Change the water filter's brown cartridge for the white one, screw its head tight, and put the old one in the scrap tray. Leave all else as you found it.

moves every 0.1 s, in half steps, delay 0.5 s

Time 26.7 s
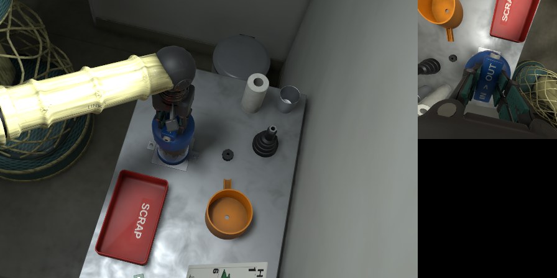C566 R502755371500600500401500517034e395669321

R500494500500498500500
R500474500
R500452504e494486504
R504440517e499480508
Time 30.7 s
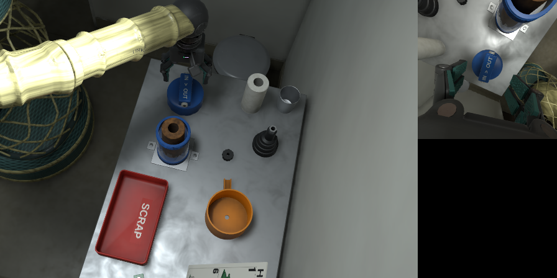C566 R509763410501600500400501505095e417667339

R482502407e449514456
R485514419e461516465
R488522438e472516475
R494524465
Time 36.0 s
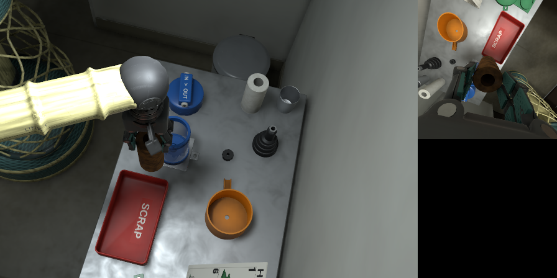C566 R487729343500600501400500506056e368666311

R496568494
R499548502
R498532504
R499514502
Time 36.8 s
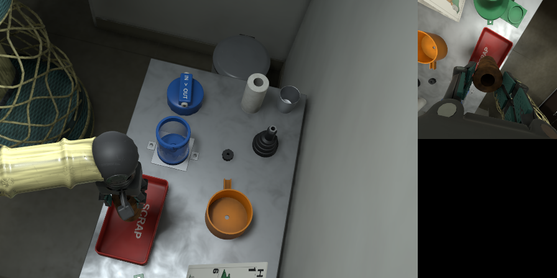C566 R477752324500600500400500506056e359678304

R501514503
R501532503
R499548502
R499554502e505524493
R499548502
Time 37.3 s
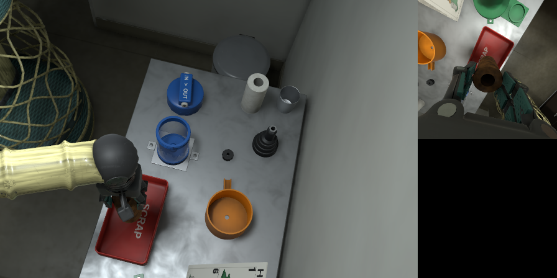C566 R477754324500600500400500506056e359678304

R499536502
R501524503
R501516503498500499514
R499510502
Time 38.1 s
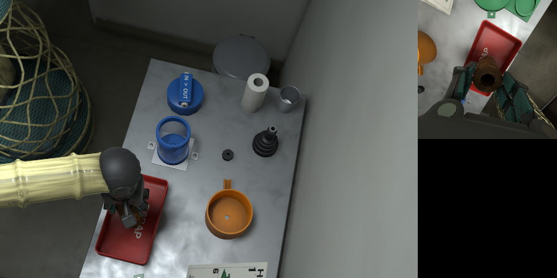C566 R477770324500600500400500506059e361683303

R499476502500498500513
R501454503500500500525
R511446514e504484506
R527450529500500500505
R548468549
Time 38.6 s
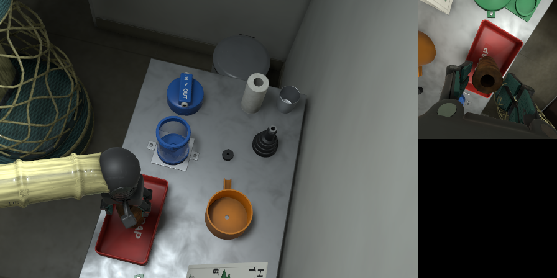C566 R477770324500600500400500506070e361683303

R565482565e573480527
R574492576e586486533
R575496578e586486537
R575498578e586486542
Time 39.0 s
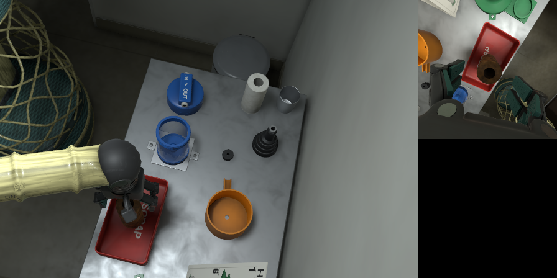C566 R480760327500600500400500505098e363680304

R573500578e584492543
R575498578e582494547
R574498576e581494550
R574498576e580498552
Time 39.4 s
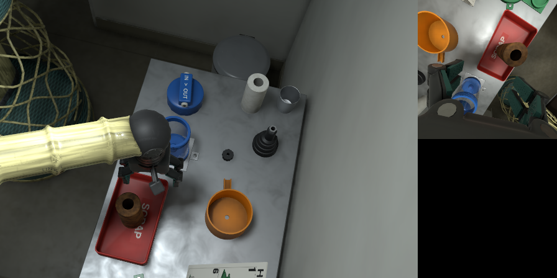C566 R495758342500600500400500505098e380675311

R575498578e580500557
R575500578e577502559
R574500576e574508561
R574498576e572510564
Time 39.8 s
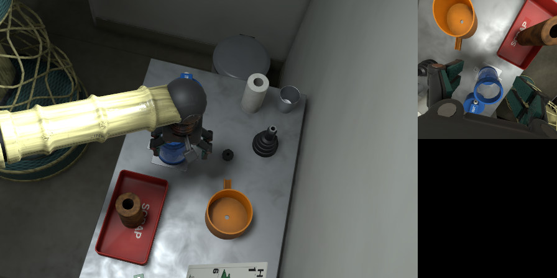C566 R511758359499600500400499505098e399674322

R574498576e573512569
R576498577e571514572
R575500578e569518576
R574502576e564520578
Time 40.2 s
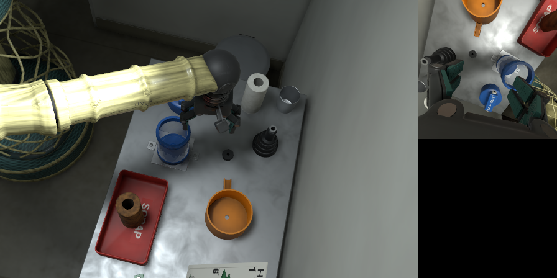C566 R528758376499600500400499505098e417674335

R570506570e560522578
R559516560e552526571
R545524548e540528554
R527528527
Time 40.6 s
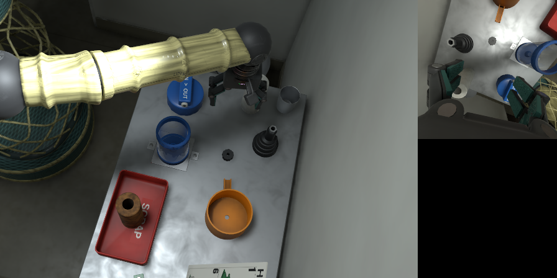C566 R544758393499600500400499505098e433678351

R513524510
R502514501
hold
hold
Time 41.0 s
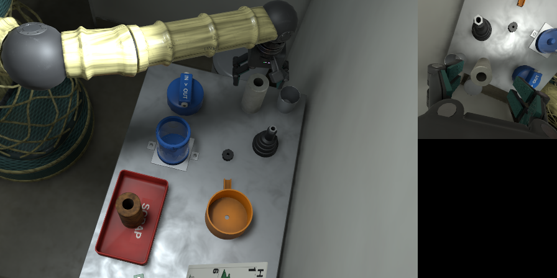C566 R557761407499600500400499505098e444684367

hold
hold
hold
hold
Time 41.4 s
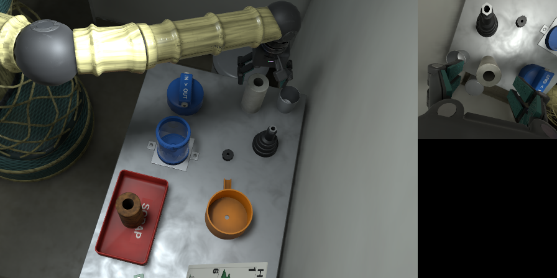C566 R559764408500600500400500505098e446686369

R498500499
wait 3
R497516501500500500477
R495530502500500500476
R495532502
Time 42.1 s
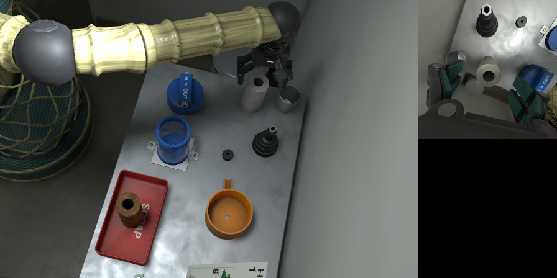C566 R559764408500600500400500505098e446686368

R497522501
R500512500
hold
hold
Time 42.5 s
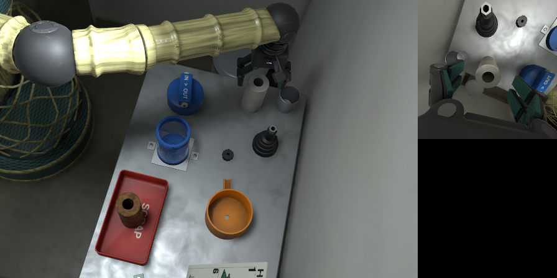C566 R558768408500600500400500505077e446687368

R499500502500500500460
R499500502500500500460
R500498500500500500460
R500498500500500500460
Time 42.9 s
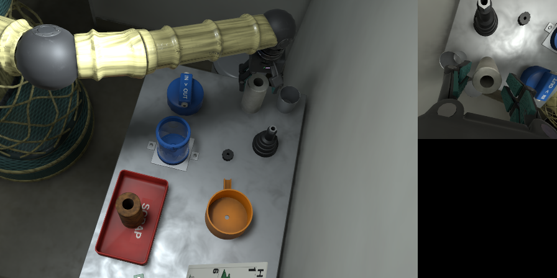C566 R558771408500600500400500505074e446688368

R500500500500500500490
R499500502500500500490
R499500502500500500490
hold
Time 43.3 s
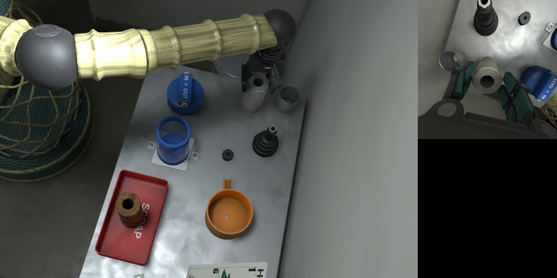C566 R558771408500600500400500505055e446688368

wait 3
R500478500
R500452500e494480499
R500422500e491468500
R499406502e489460504
R497400501e492454509
R494400499e487454505
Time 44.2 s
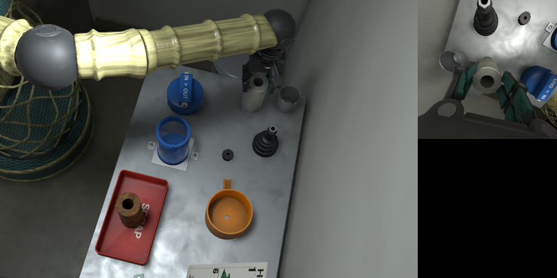C566 R558771408500600500400500505055e446687368

R480406487e475454487
R461414474e462450468
R442432462e449454447
R429448454
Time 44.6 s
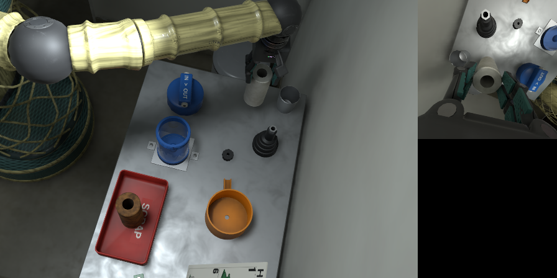C566 R558754408500600500400500505055e444679369

R420466448
R417478446
R415488444e426482424
R415496444e425490426
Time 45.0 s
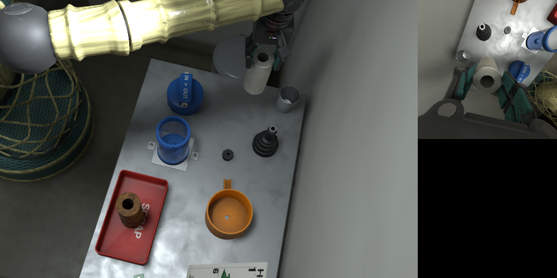C566 R552734404501600500400501505055e436668362

R414500443e423492432
R415502444e423496436
R417504446e422500438
R419510450e426502444
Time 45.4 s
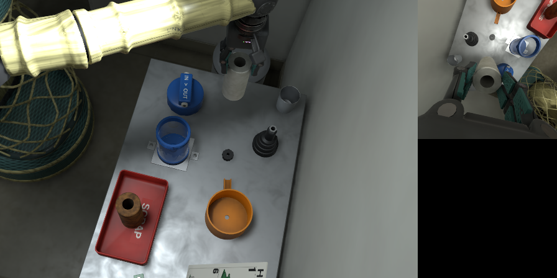C566 R534727393501600500400501505055e419661346

R435522459e439508454
R453532469e459514465
R473532482
R490524493
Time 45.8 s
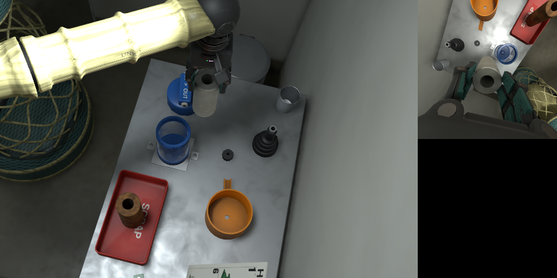C566 R516727380501600500400501505055e402660331

R497514501
R499504502
hold
hold
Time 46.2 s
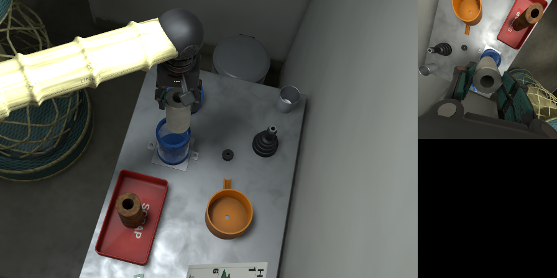C566 R503732372500600500400500505055e392662323

R499522502
R501548503
R502572501e510532491
R500584500e511538490
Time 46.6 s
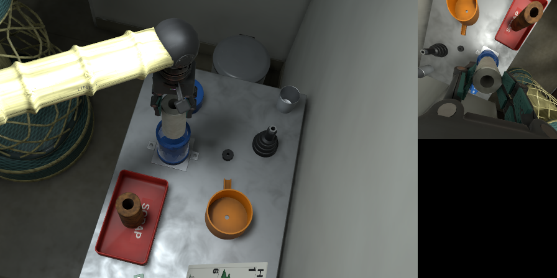C566 R502734371500600500400500505055e392662323

R498586499e513536490
R500576500e514530493
R499562502e511524496
R499544502e508520497
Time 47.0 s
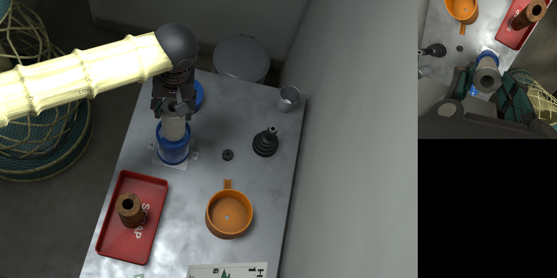C566 R503742371500600500400500505055e394666322

R499530502
R499522502
R499512502
hold
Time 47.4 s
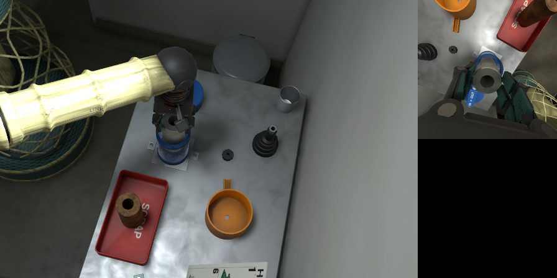C566 R503760371500600500400500505055e396673321

hold
R500502500500500500515
hold
hold
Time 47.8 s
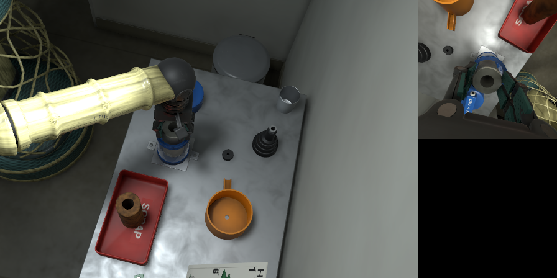C566 R502766371500600500400500505055e397675320

hold
hold
hold
hold
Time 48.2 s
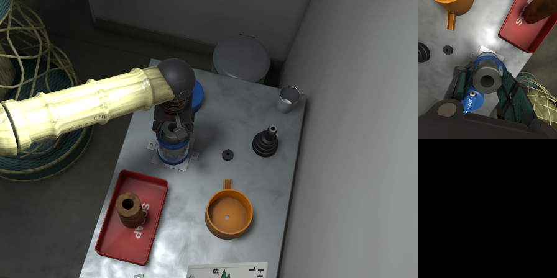C566 R502766371500600500400500505063e397675320

R501500503
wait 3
R499476502500500500512
R500454504500500500525
R503442519e499478508
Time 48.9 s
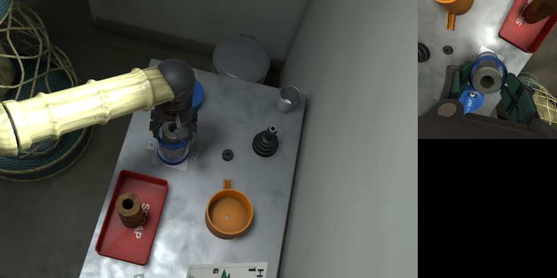C566 R503766371500600500400500505070e398675320

R506444537500500500508e509478515
R513464565e528476530
R519482587e543478541
R520498600e553488545
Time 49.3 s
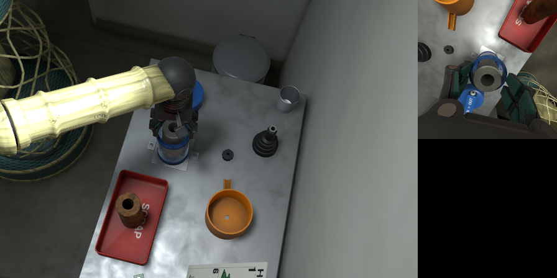C566 R503762372500600500400500505090e397672321

R517510601e556494546
R517530592e557502544
R516546583e556512542
R513566567e549524532
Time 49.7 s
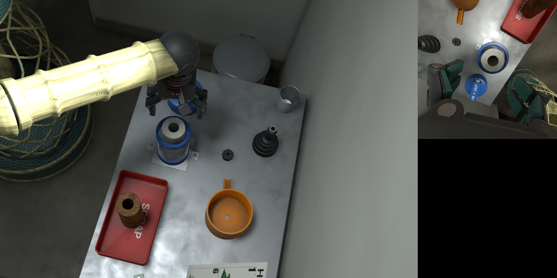C566 R505754384500600500400500505098e402668327

R508578547e541532522
R505576524e528534510
R500566509e520532504
R499548502e513524501
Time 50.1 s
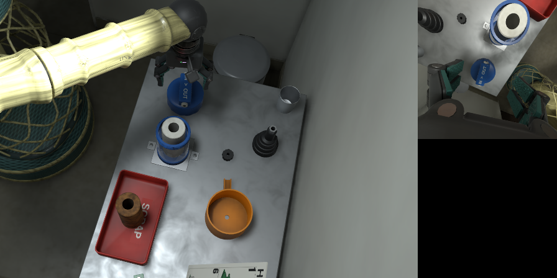C566 R509759405500600500400500505098e414668337

R500530500e506514501
R500514500e503508499
hold
hold
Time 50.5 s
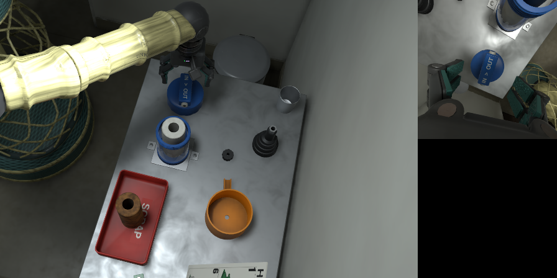C566 R510775412500600500400500505098e422675340

hold
R500520500500500500460
R500538500500500500460
R502542501500500500460
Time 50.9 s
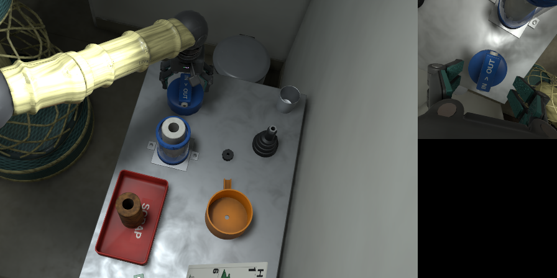C566 R510780412500600500400500505098e423677340

R502530501498500499471e508518501
R499516502e504512500
hold
R500498500
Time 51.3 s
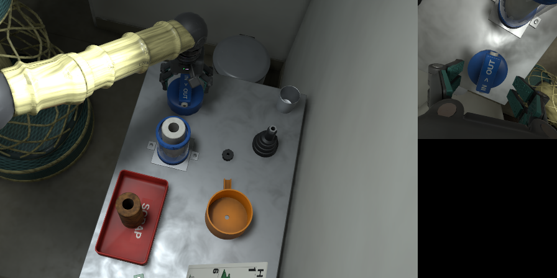C566 R510784412500600500400500505081e424678340

R500500500500500500460
R500500500500500500460
R500500500500500500460
hold
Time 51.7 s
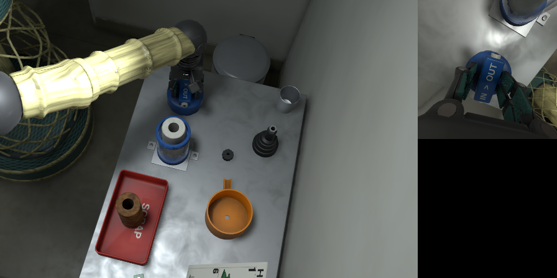C566 R510788412500600500400500505052e425681341

hold
hold
R499476502
R499452502
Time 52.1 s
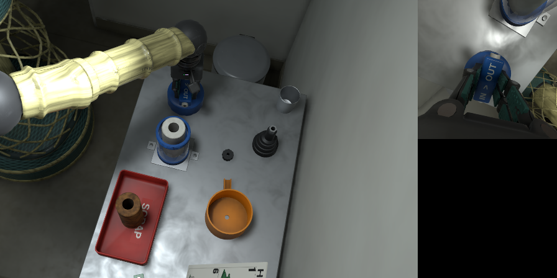C566 R510788412500600500400500505034e425681341

R499424502e482466496
R499406502e478462495
R500398500e477456499
R501396498e476454500
R500400496e473458497
R497402486
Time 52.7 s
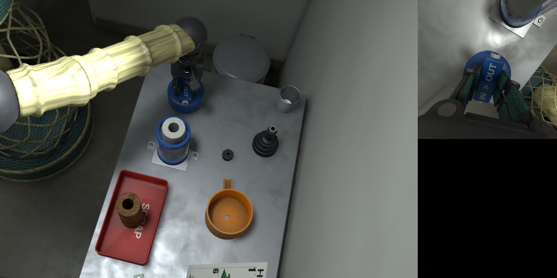C566 R510781412500600500400500505034e423676340

R493416462500504500500
R488434438502508501500e454480471
R484456417502512501500e448494458
R481474404500512500500e447500457
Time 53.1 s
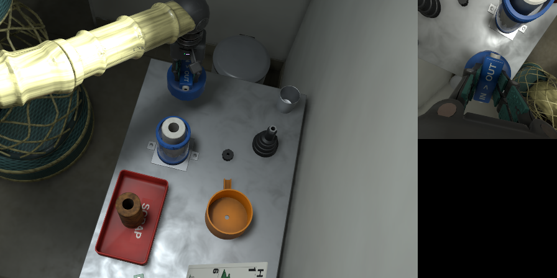C566 R510759411500600500400501505034e417666340

R481488402499512502500e448506458
R482500407499512502500e452512460
R485512415498512499500e459514465
R486526426498510499500
